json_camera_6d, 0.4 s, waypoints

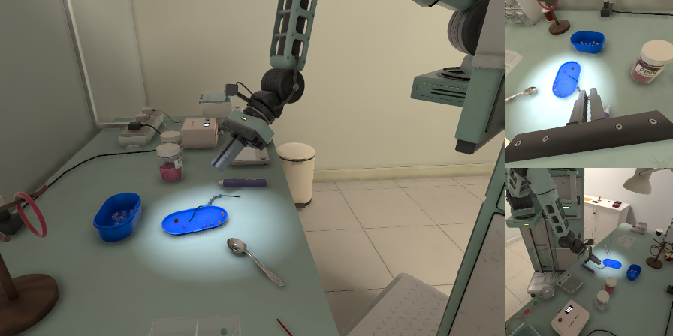R -70 -9 681, -61 78 -13, -59 -34 73, 7. Camera 1016, -1 -90 -44
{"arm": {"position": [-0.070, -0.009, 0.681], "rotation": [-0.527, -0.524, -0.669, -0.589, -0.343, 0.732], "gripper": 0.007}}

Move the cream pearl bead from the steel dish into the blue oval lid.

{"arm": {"position": [-0.074, 0.020, 0.647], "rotation": [-0.527, -0.519, -0.673, -0.593, -0.343, 0.729], "gripper": 0.000}}
